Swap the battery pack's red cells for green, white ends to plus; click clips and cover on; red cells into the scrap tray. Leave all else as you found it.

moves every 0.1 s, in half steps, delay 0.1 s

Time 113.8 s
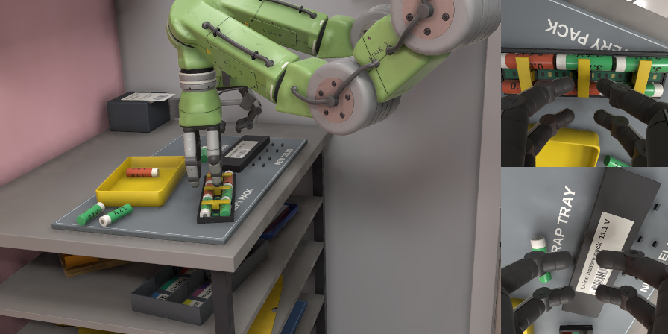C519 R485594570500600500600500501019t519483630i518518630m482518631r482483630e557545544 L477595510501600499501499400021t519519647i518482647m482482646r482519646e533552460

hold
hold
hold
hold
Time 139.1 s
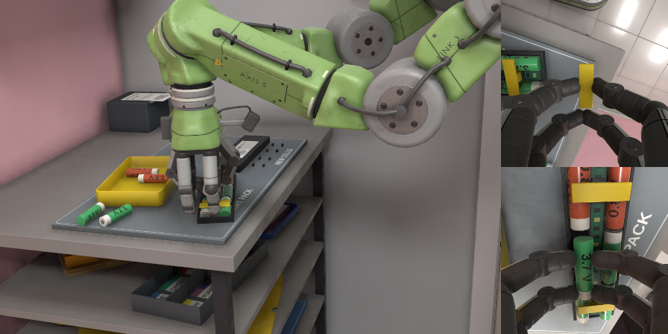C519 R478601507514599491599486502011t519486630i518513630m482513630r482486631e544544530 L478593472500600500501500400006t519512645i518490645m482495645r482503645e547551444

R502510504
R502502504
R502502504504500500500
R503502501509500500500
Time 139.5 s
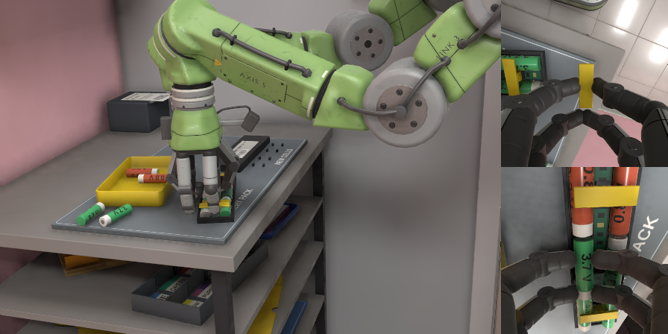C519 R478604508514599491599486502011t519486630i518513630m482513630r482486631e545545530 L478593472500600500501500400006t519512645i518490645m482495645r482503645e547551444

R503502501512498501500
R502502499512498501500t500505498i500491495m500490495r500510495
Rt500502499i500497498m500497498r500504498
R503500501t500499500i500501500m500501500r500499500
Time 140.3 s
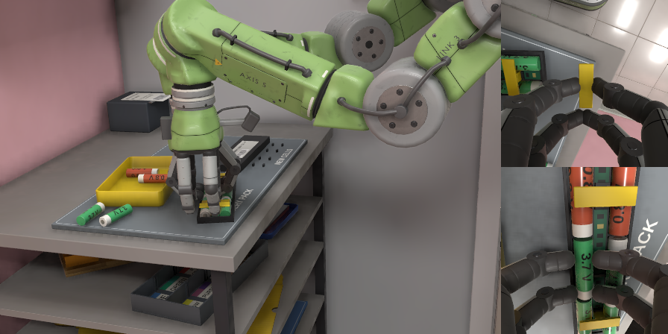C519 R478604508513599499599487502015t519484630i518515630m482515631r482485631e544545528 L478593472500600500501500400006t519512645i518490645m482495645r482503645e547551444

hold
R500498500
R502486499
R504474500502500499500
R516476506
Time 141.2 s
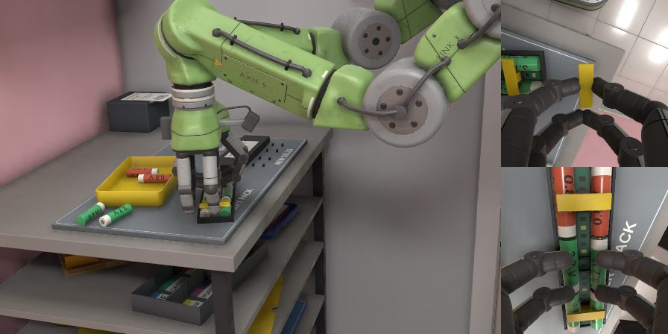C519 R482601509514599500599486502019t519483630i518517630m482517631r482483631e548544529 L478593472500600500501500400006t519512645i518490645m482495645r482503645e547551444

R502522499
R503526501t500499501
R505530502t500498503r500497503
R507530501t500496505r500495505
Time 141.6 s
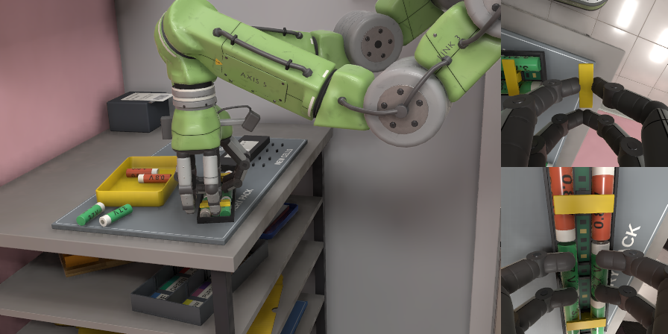C519 R481603509513599500599487502016t519486627i518518630m482517631r482486627e548545529 L479593472500600500501500400006t519512645i518490645m482495645r482503645e547551444

Rt499494507i500500501r500494506
Rt499493507m500500501r500493507
Rt499492508r500491507
Rt500491508i500499501r500490508
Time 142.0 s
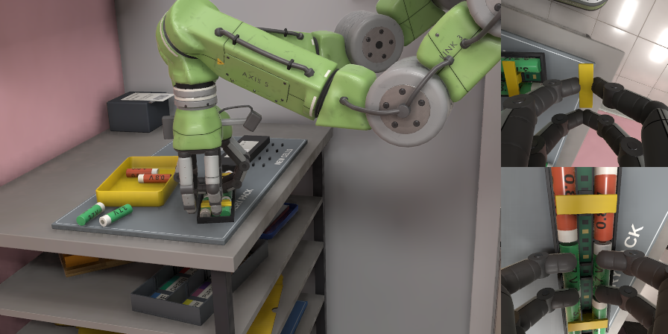C519 R481603509512599500599488502016t518486626i518518630m482517630r482487627e548546529 L479593472500600500501500400006t519512645i518490645m482495645r482503645e547551444

Rt500491509i500499501r500489508
R512528501t500490509r500488509
R510516502t500489510i500499501r500487509
R510502502t500487510i500501501m500502501r500484509
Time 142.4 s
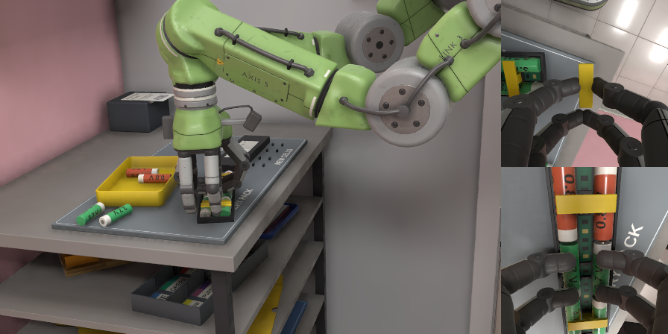C519 R481603509511599500599489502016t518486627i518517631m482517631r482487628e548546529 L479593472500600500501500400006t519512645i518490645m482495645r482503645e547551444

R507492501t500487509i500502500m500502500r500484508
R505484502t500489506r500487505 L499500503
R504476505t500492503e496494500 L500500515e500498500
R504470509t500499500i500499500m500499500r500503499 L500498535
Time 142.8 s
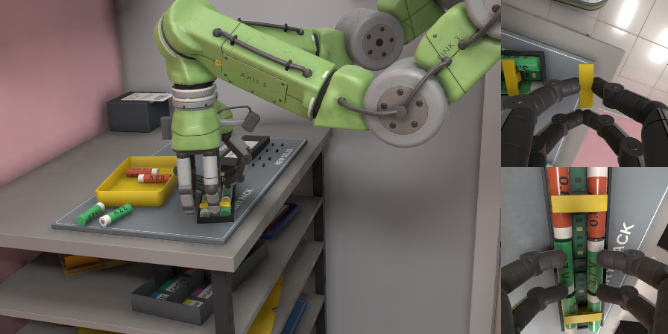C519 R482600509513599500599487502028t518475636i518519631m482519631r482473636e548544529 L478593472500600500501500400006t519512645i518490645m482495645r482503645e547551444

R507466530501500502500t500508495r500510495 L502498563
R513470558502500504500t500510495r500511495 L500498588
R517482587500500504500t500508495r500508496 L499498606
R517494606500500504500 L498498613
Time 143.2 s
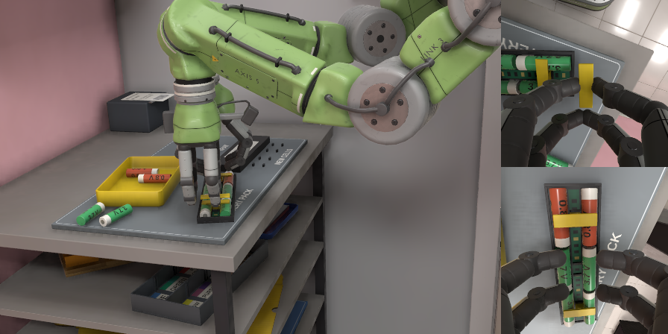C519 R484593518512599500599488502022t518480633i518518631m482518631r482480632e552544533 L478593487500600500501500400006t519512645i518490645m482495645r482503645e541551450

R519500616501500506500 L499500606
R519500616501500506500 L498502589
R520500614501500506500 L499510557
R520500614502502505500 L501516528
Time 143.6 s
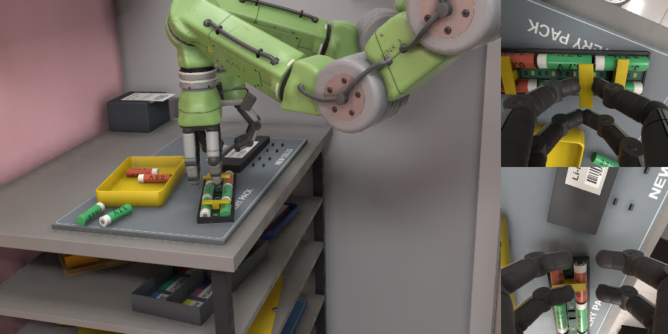C519 R486593539508600499600492502019t518483631i518518631m482518631r482482631e557546537 L477594506500600499501499400006t519512645i518490645m482495645r482503645e535550458

R520500614502502505500 L501512508
R519500612502500505500
R519498606502500505500
R515498598502500505500 L501500497
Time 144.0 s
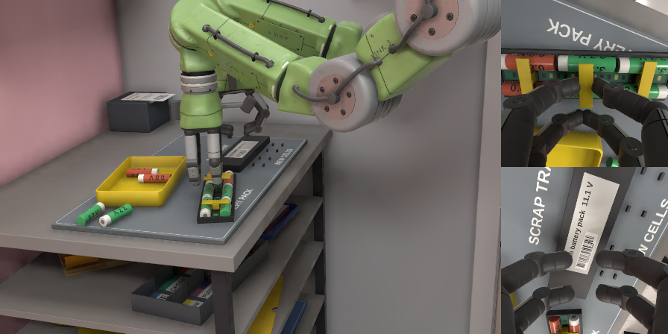C519 R491594566503600499600497501019t518483631i518518631m482518631r482482631e560549543 L477596509500600500501500400006t519512645i518490645m482495645r482503645e534551460

R512500576502500505500
R508498551
R506498524
hold
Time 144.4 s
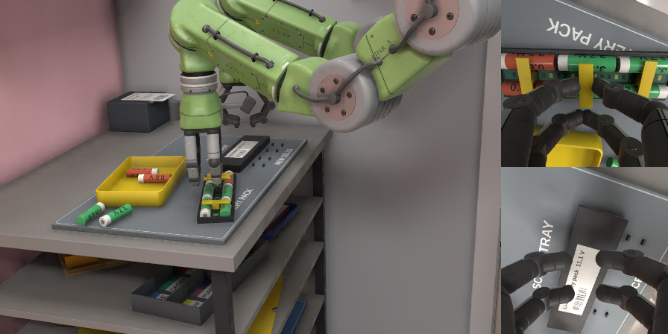C519 R493594580500600499600500501019t518483631i518518631m482518631r482482631e559549546 L477596510500600500501500400006t519512645i518490645m482495645r482503645e534551460

hold
hold
hold
hold
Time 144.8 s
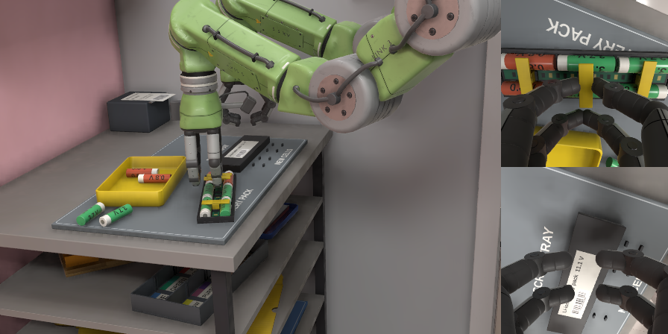C519 R493593581500600500600500501019t518483631i518518631m482518631r482482631e559550546 L477596509500600500501500400006t519512645i518490645m482495645r482503645e534551460

hold
R500500496 L501498497
hold
R501498497
L503500497t499463474i501550454
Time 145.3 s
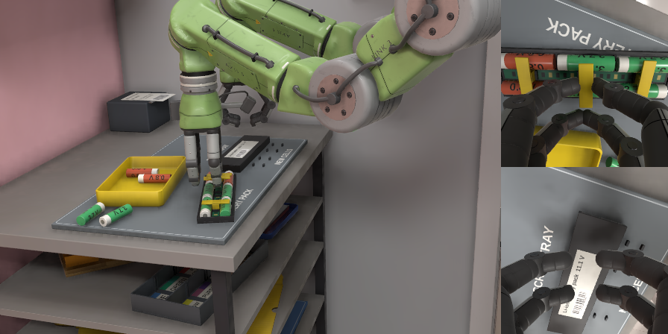C519 R493594581500600500600500501019t518483631i518518631m482518631r482482631e559550546 L477596509500600500501500400006t519512645i518490645m482495645r482503645e534551460

Li501550454
L502504499500502500500i501550454
L502510499500504500500i501550454
L502518499500504500500i501550454
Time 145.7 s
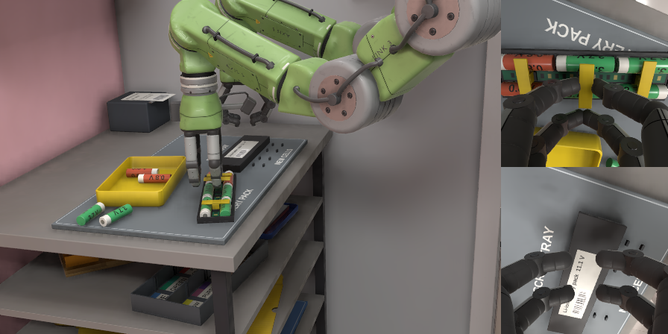C519 R493594581500600500600500501019t518483631i518518631m482518631r482482631e559550546 L477597509500600500500500400006t518512645i518490645m482495645r482503645e534551459

L500520500500504500500
L501516502
hold
Li501549455
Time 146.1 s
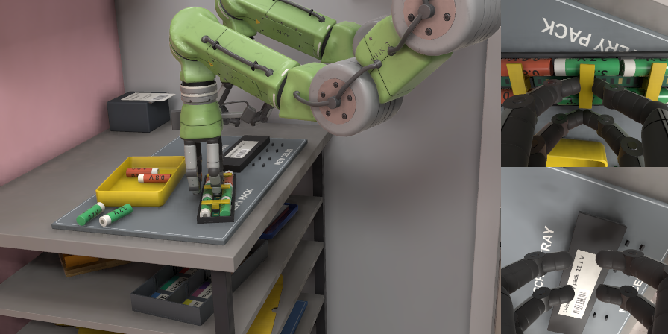C519 R493594581500600500600500501019t518483631i518518631m482518631r482482631e559550546 L477600510500600500498500400006t518512645i518490645m482495645r482503645e534552460

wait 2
Lt500477488i501533480m500532479r500468478
Lt500498499i500504499m500504499r500496499
Lt500501500i500499500m500499500r500501500
Lt500501499
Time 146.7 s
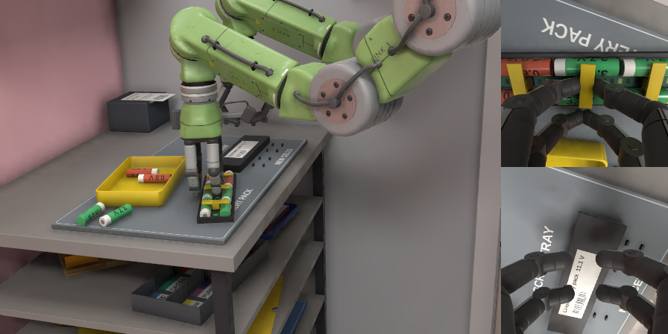C519 R493594581500600500600500501019t518483631i518518631m482518631r482482631e559550546 L477600510500600500498500400007t518513646i518490645m482494646r482504646e534552460

Lt500500499i500498500m500499499r500501499
Lt500501500i500498500m500499499r500501499
Lt500504501i500495501m500493500r500507500
Lt500506501i500494501m500492501r500511501
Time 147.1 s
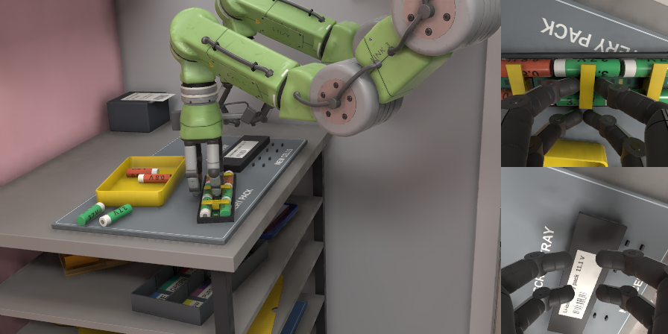C519 R493594581500600500600500501019t518483631i518518631m482518631r482482631e559550546 L477601510500600500498500400012t518515646i518487645m482491646r482506646e534552460

Li500496501r500510501
Lt501501500m500496500
L501494497t501497500m500498500
L501486497
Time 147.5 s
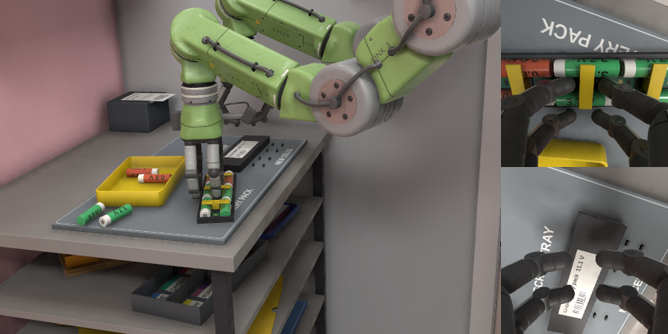C519 R493594581500600500600500501019t518483631i518518631m482518631r482482631e559550546 L477601510500600500498500400022t518520646i518483646m482484646r482517647e534552459

L504480498t500496500i500503500m500502500r500498500
L504480498500496500500t500498499i500504499m500504499r500495498
L504484498500494500500t500490496i500516494m500517494r500483493
L501490497t500499499i500502499m500502499r500497499
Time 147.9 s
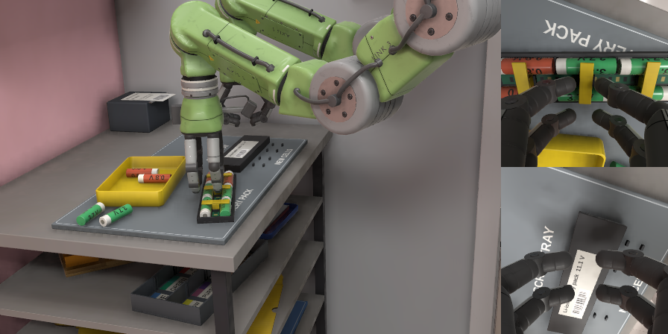C519 R493594581500600500600500501019t518483631i518518631m482518631r482482631e559550546 L477598510500600500499500400016t519516646i518485646m482485646r482515647e534551460

L501496497500498500500t500491497i500513495m500513495r500488495
Lt500504502i500493503m500493503r500507503
Lt500500502i500499503m500499503r500502503
Lt500501503i500497504m500499503r500502503
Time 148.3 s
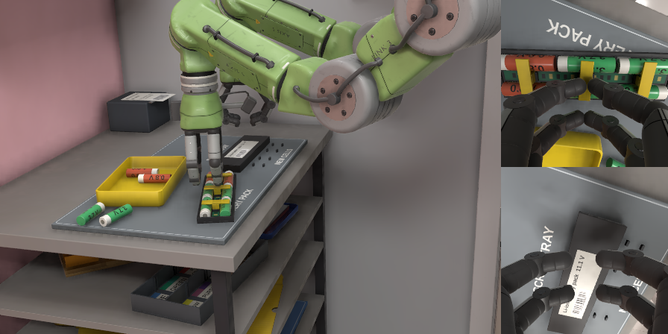C519 R493594581500600500600500501019t518483631i518518631m482518631r482482631e559550546 L477596509500600500501500400003t519511645i518492644m482492645r482508644e534551460

Li500502501
Lt500496500i500505500m500505500r500496500
Lt500495500i500505500m500505500r500496500
Lt500495500i500504500r500496500
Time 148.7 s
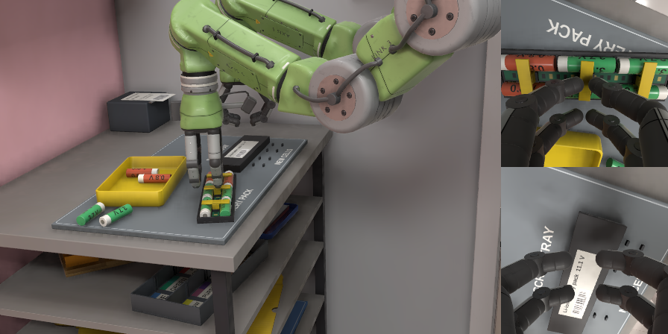C519 R493594581500600500600500501019t518483631i518518631m482518631r482482631e559550546 L477596509500600500501500400001t519510646i518493646m482493647r482508646e534551460

L502502499t500495500r500496500
L502510499t500493497i500511495m500511495r500490495
L502514499t500496498i500508497m500508497r500493497
L503520497t500493496i500512495m500512494r500489495
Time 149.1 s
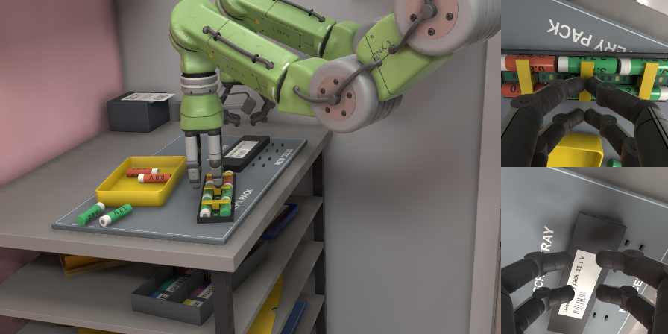C519 R493594581500600500600500501019t518483631i518518631m482518631r482482631e559550546 L477597510500600500501500400000t519507647i518494647m482494647r482507647e534551460

L502524495t500492496i500512495m500513494r500488495
L502530495t500490496i500513494m500514493r500487494
L502532495t500489495i500514494m500515492r500485493
L504532494t499488495i500514494m500517492r500484493
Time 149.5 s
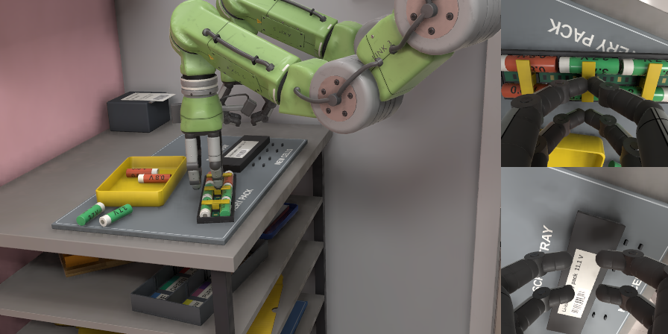C519 R493593581500600500600500501019t518483631i518518631m482518631r482482631e559549546 L477598510500600501501501400000t519508647i518496645m482495647r482506647e533551460

Lt499487495i500515494m500518492r500483492
Lt499486495i500516493m500519491r500482491
Lt499485494i500518492m500520489r500481490
L504526494t499484493i500519491m500521488r500479489
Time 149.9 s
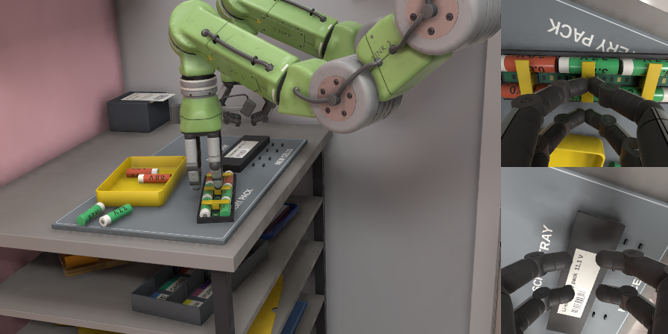C519 R493593581500600500600500501019t518483631i518518631m482518631r482482631e559550546 L477598510501600501501501400000t519508646i518497645m482496647r482506647e533551460

L502514495i500520490m500522487r500478488
L502502495t500483492i500521489m500523486r500477487
L503490497t500482492i500522489m500525486r500476487
L503482503t500484492i500520489m500522487r500478487
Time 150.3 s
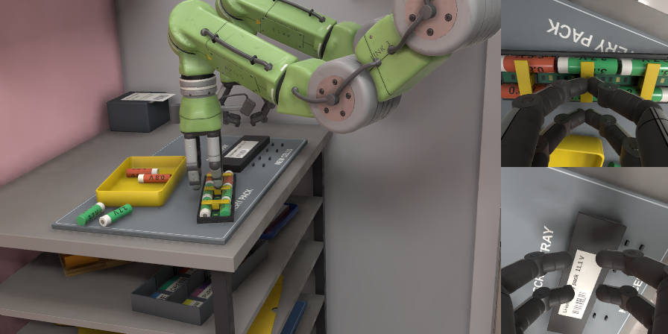C519 R493594581500600500600500501019t518483631i518518631m482518631r482482631e559550546 L477598510501600500501500400000t519507646i518497645m482496647r482506647e533551460

L504482518t500494496i500507495m500509494r500490494
L504490538t500507500i500492500m500492499r500506499
L502496558t500512500i500485501m500486500r500513500
L501498565
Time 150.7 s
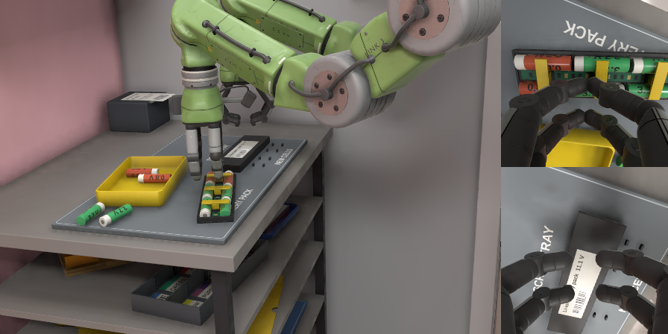C519 R493593581500600500600500501019t518483631i518518631m482518631r482482631e559550546 L477595515500600500501500400000t519510646i518494645m482493646r482508645e532550462

L500498555i500490501
L499498533m500496500
L501498513m500498500
hold
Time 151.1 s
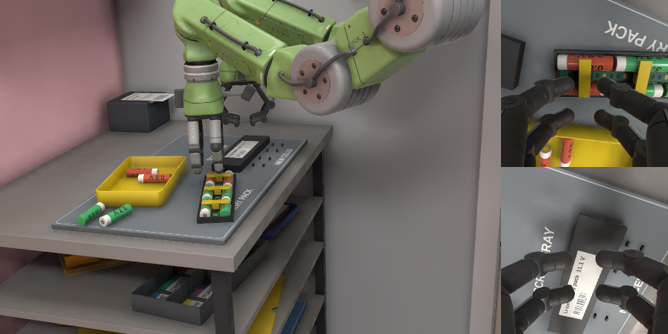C519 R492594581500600500600500501019t518483631i518518631m482518631r482482631e559550546 L477595526500600499501499400021t519519646i518482646m482482647r482519646e528548470

hold
hold
L502512499
L502522499
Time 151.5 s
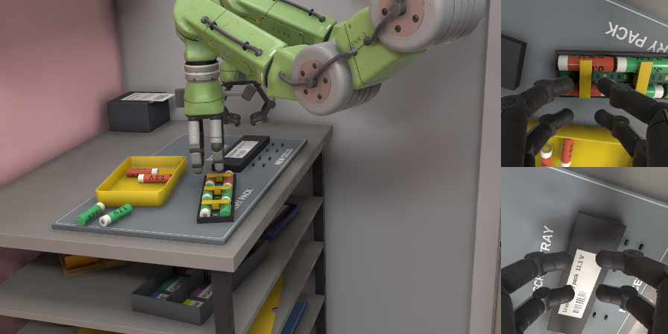C519 R493593581500600500600500501019t518483631i518518631m482518631r482482631e559550546 L477596526500600500501500400022t519519646i518481646m482481647r482519646e528548470

L501526497
L501524497
L501514497
hold
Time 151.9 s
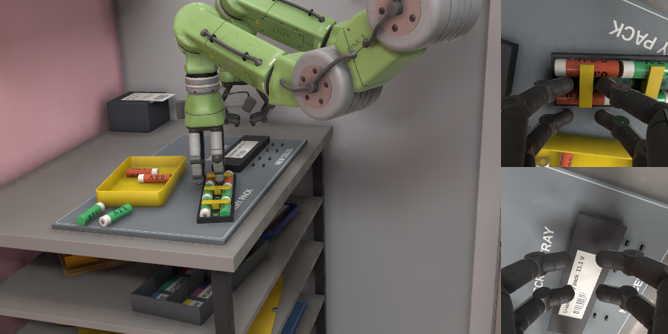C519 R493594581500600500600500501019t518483631i518518631m482518631r482482631e559550546 L477601526500600500501500400022t519519646i518481646m482481647r482519646e529549469

hold
Lt500498500i500502500m500503500r500498500
Lt500495500i500505500m500505500r500495500
hold
Lt500495500i500505500m500505500r500495500
